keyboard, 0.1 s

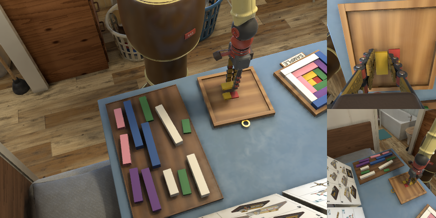R 213 988 765, 0 100 0, 20 0 -98, 28. Camera 1046, -5 84 55, 100 6 0

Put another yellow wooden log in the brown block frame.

> f4 x9
